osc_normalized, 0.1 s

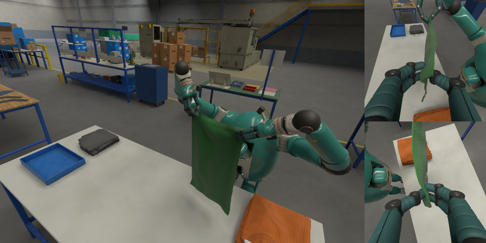R 460 -118 555, -1 48 -88, 100 1 0, 0, tips 0 -5 142, 12 6 144, -12 7 144. L 464 127 557, 1 -83 -56, -100 -1 -1, 0, tips 0 4 141, 12 -7 144, -12 -7 145. Base. Camera 1074 386 909, -64 -62 -45, -71 70 5

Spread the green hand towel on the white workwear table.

[0.001, 0.003, 0.002, 0.000, 0.000, 0.000, 1.00, 0.000, 0.000, 0.000, 0.000, 0.000, 0.000, 0.000, 0.000, 0.000, 0.000, 0.000, 0.000, -0.002, 0.004, 0.002, 1.00, 0.000, 0.000, 0.000, 0.000, 0.000, 0.000, 0.000, 0.000, 0.000, 0.000, 0.000, 0.000]
